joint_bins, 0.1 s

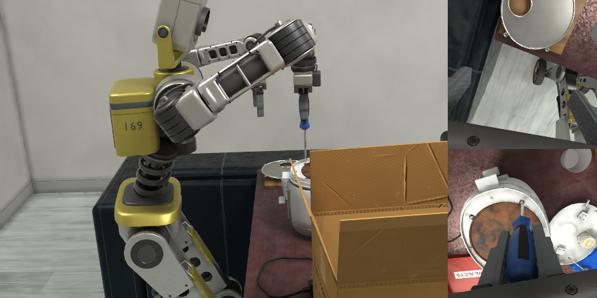R joints 122 10 -104 95 -59 78 90, 376 31 319, 1 4 -100, 20 98 4, 24. L joints 132 98 -120 128 93 -103 31, 287 390 241, 0 0 -100, 0 -100 0, 110. Torso joints 397. Base. Camera 97 -1621 817, 3 94 -33, 100 -6 -7

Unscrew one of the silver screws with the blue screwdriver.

125 122 131 122 125 136 100 0 128 128 128 128 128 128 128 255 128 128 128 128
